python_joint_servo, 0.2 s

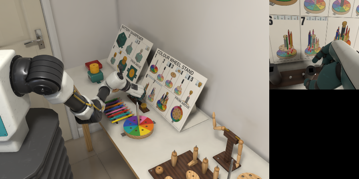R joints 27 11 55 -30 -61 106, 572 -440 864, 42 0 -91, 0 -100 0, 26, tips 15 18 125, 15 75 126, 6 44 74, -10 40 66, -21 39 59. Torso joints 451. Base. Camera -695 -482 1746, 83 4 -55, 1 -100 -5
arm.servo_j([0.463, 0.198, 0.967, -0.523, -1.056, 1.842])
arm.gripper.move(0.026)
arm.move_thumb(0.015, 0.018, 0.125)
arm.move_index(0.015, 0.075, 0.126)
arm.move_middle(0.006, 0.044, 0.074)
arm.move_ring(-0.010, 0.040, 0.066)
arm.move_little(-0.021, 0.039, 0.059)
torso.move(0.451)
base.move(0.000, 0.000, 0.000)

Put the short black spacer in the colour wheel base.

arm.servo_j([0.473, 0.193, 0.882, -0.554, -0.996, 1.893])
arm.gripper.move(0.016)
arm.move_thumb(0.015, 0.026, 0.125)
arm.move_index(0.015, 0.069, 0.126)
arm.move_middle(0.006, 0.044, 0.075)
